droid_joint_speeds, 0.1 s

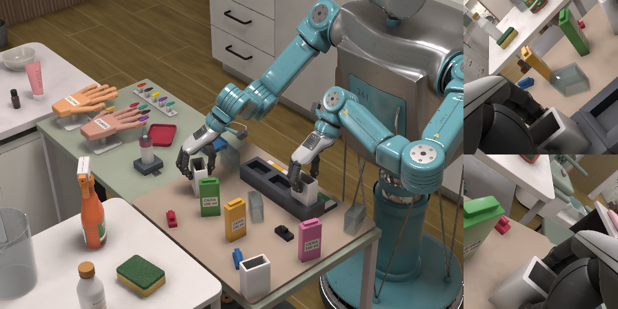R joints 53 16 -29 100 4 -104 49, 607 -206 72, 0 0 -100, 90 -43 0, 34, tips 15 21 125, 21 70 126, 4 70 125. L joints 89 22 -85 125 42 -104 95, 460 42 105, 0 1 -100, -100 -1 0, 35, tips 14 -21 124, 22 -71 125, 5 -71 125. Torso joints 200. Base. Camera 1556 1146 1279, -51 -64 -57, -77 63 -3

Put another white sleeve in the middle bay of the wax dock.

[0.00, 0.00, 0.00, 0.00, 0.00, 0.00, 0.00, 0.82, -0.005, -0.012, 0.001, 0.000, 0.010, 0.001, 0.000, -0.015, 0.001, 0.00, 0.00, 0.00, 0.00, 0.00, 0.00, 0.00, 0.54, 0.005, 0.023, 0.000, 0.000, -0.026, 0.000, 0.000, -0.026, 0.000, 0.000, 0.000, 0.000, 0.00]
